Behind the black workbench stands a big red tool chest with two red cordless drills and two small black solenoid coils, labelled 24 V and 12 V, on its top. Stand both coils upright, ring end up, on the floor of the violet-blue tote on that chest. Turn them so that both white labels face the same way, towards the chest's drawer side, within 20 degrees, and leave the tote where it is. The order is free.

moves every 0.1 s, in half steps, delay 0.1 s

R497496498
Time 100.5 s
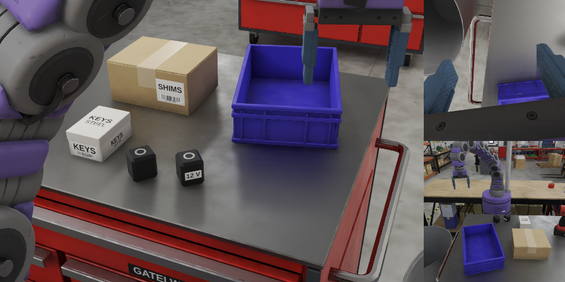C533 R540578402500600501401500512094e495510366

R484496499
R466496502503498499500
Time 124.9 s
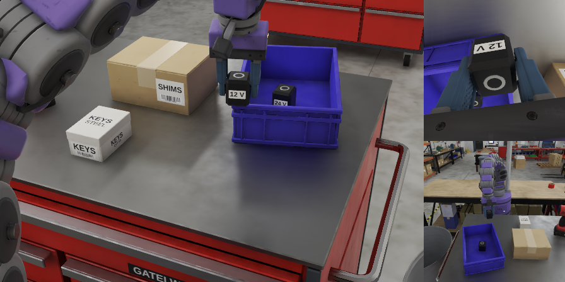C533 R512611467502599515403499522046e481534408

R565502555501528498500e518556577
R556502550501522498500e527558566
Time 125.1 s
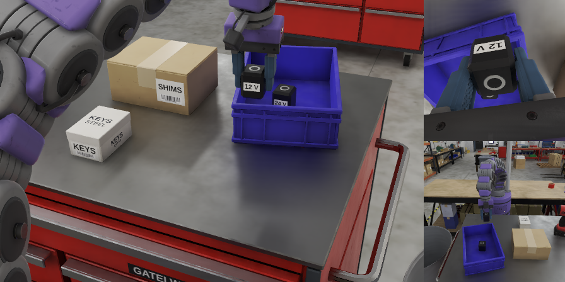C533 R519612473504599514405499533046e483540417

R553504543501518498500e533566556
R543512537503512499500e534572547
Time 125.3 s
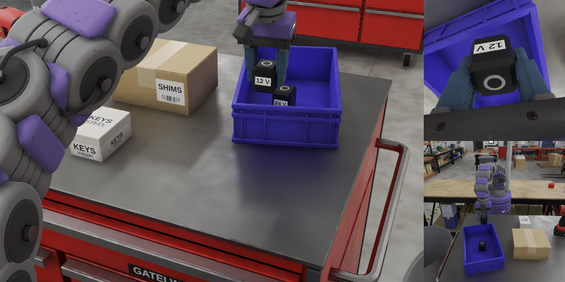C533 R525612478506599514408500539046e486546423

R530520528503506499500e530568535
R514512516e518544521
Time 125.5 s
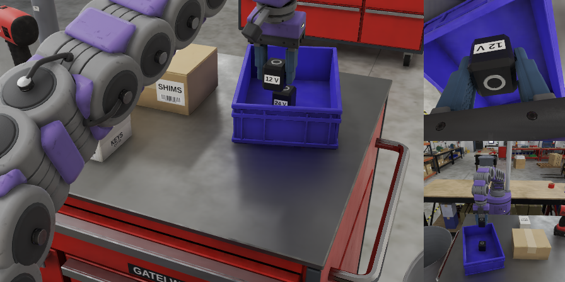C533 R529614482506599514409500541046e489553426

R502504501e508520510
hold
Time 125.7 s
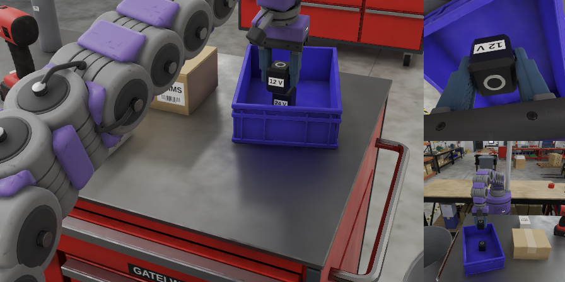C533 R529615483506599514409500541046e490554427

hold
hold
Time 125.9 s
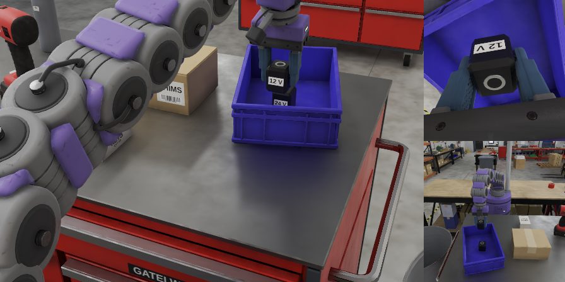C533 R529615483506599515409500541046e490554427

R498500499
R500516500
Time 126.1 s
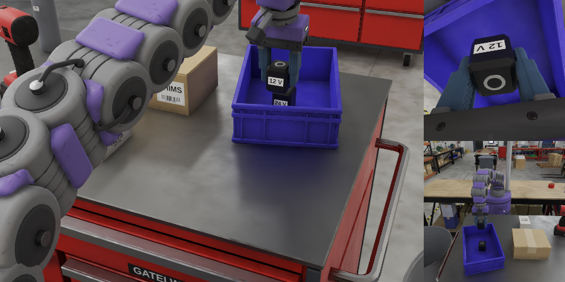C533 R529615483506599514409500541046e490554427

R502534504
R504552509
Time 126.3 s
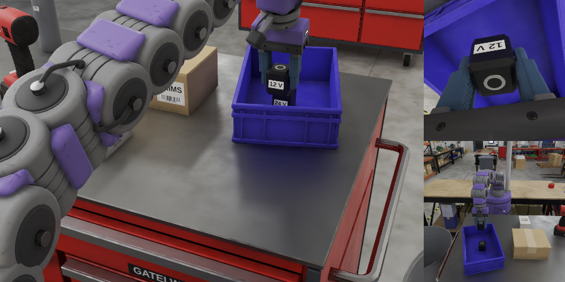C533 R530619483506599514409500541046e491556428

R506560513
R505560510
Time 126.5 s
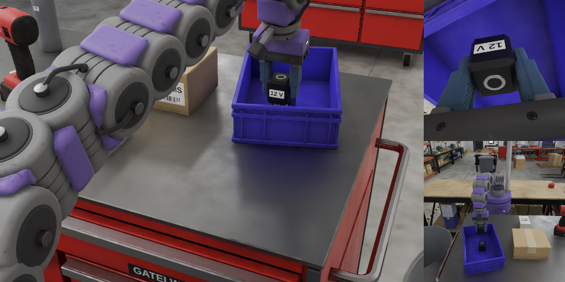C533 R531626485506599514409500541046e491561429

R503556507
R501544503
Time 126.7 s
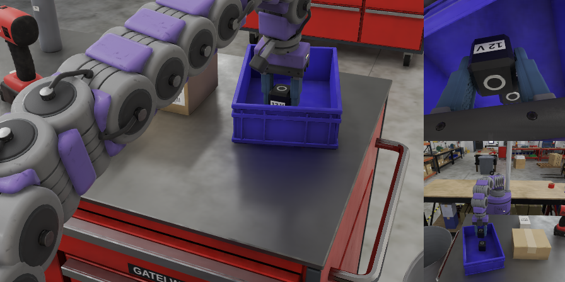C533 R531633486506599514409500541046e492565431

R500532500
R498522499
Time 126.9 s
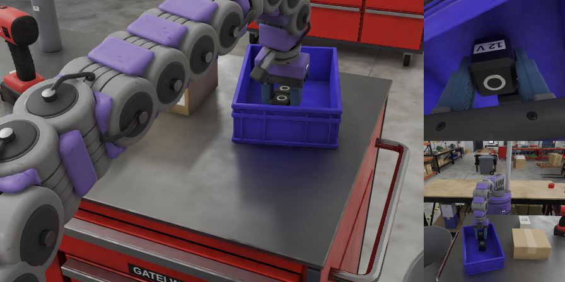C533 R532637487506599514409500541046e492568431

R498516496
hold
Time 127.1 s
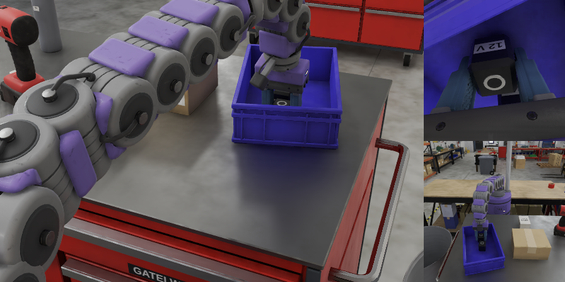C533 R532639487506599515409500541046e493568431

R499504497498502499500
hold
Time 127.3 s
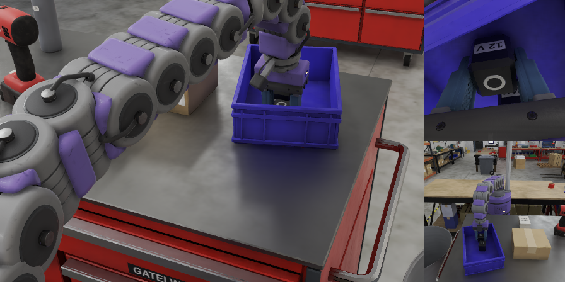C533 R532639487506599514409500542046e493569431

hold
R498496499500500500500
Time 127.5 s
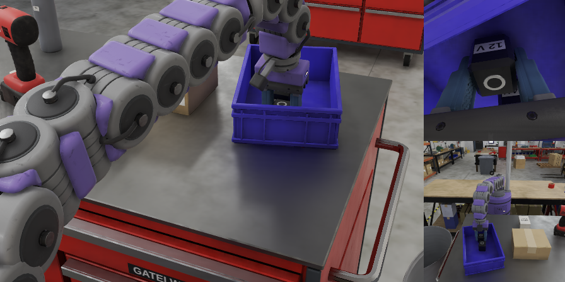C533 R532639487506599514409500542046e493569431

hold
hold
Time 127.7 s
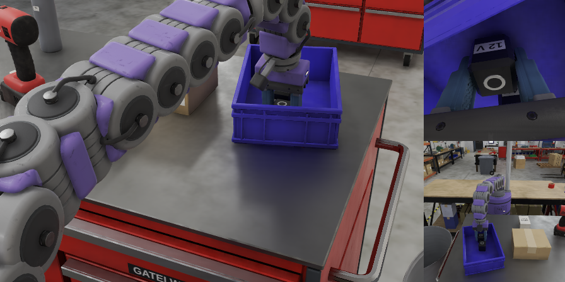C533 R532639487506599514409500542046e493569431

hold
hold
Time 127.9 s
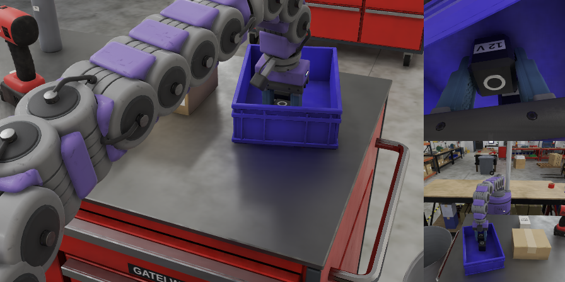C533 R532639487506599514409500542046e493569431

hold
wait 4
R497496498500500500520
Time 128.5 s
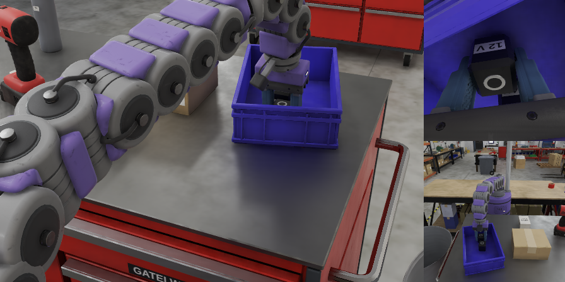C533 R532639487506599514409500542046e493569431

hold
hold
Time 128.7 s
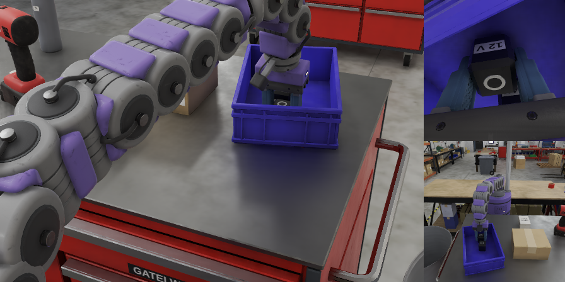C533 R532639487506599514409499542053e493569431

hold
hold
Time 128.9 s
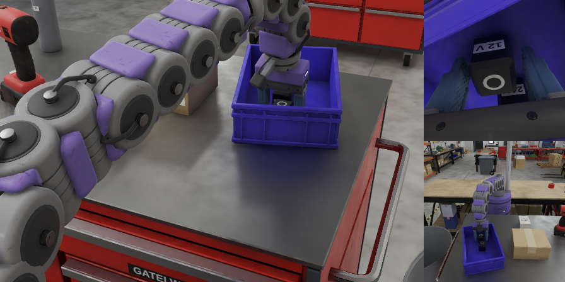C533 R532639487506599514409499542066e493569431

R496484495
R495466492
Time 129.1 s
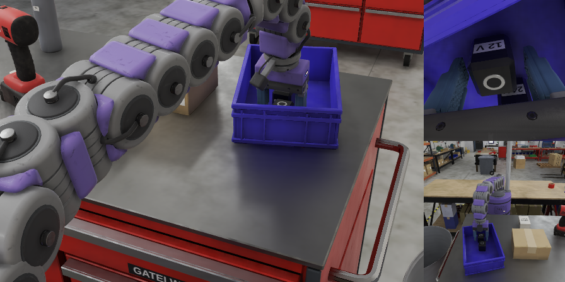C533 R532639487506599514409499542066e493568431

R493442489
R491422487
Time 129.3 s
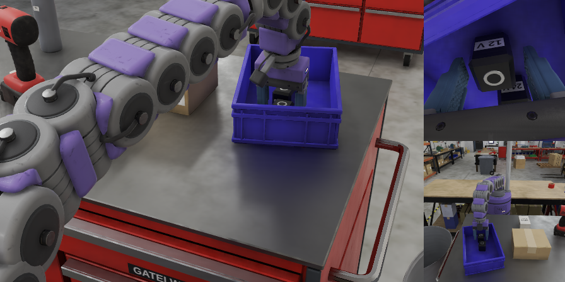C533 R531635486506599514409499542066e492565430

R489410484499500497500
R486408477499500497518
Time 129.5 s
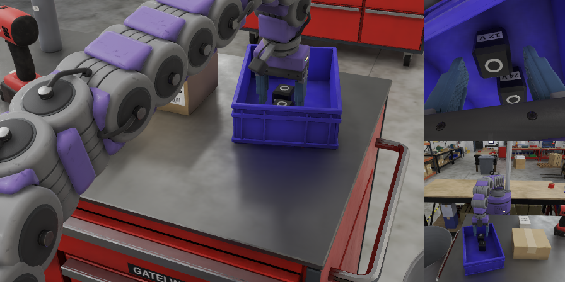C533 R531626485506599515409500542066e491559428

R482412472
R482418472499500502523
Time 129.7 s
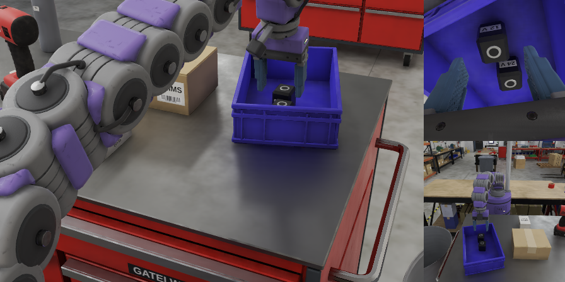C533 R529617482507599514409500542076e489551425

R483434475
R487448480
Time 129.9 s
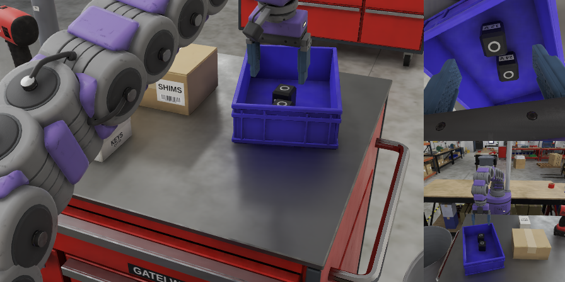C533 R527609479506599514409500542093e488546423

R492466486
hold
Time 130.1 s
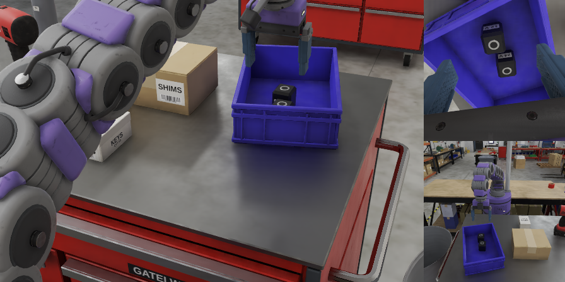C533 R526604478506599514409500542094e488543422

hold
hold
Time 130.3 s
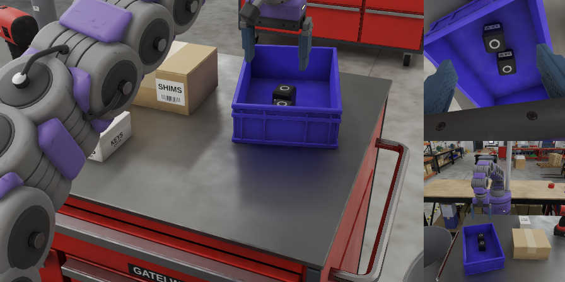C533 R526604477506599514409500542094e488544422

hold
hold
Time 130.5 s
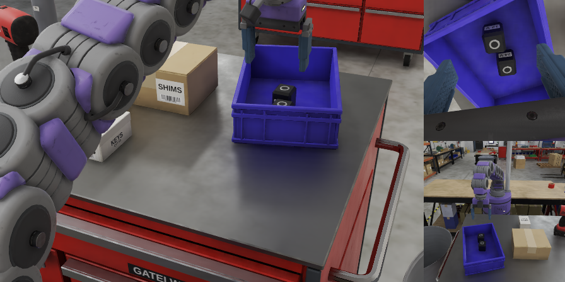C533 R526604477506599514409500542094e488544422

R497496498
hold
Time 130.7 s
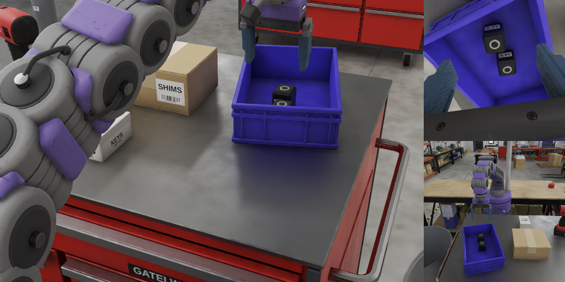C533 R526604477506599514409500542094e488544422

hold
hold
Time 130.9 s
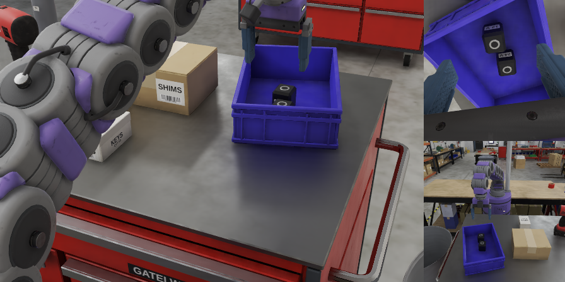C533 R526604477506599514409500542094e488544422

hold
hold
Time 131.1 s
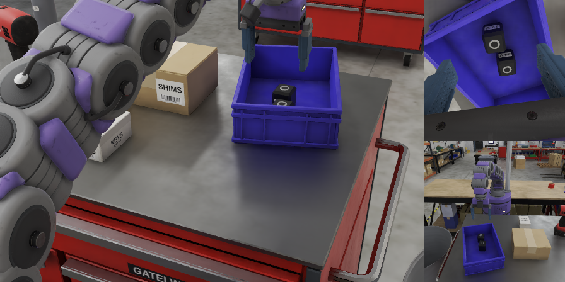C533 R526604478506599514409500542094e488544422

done
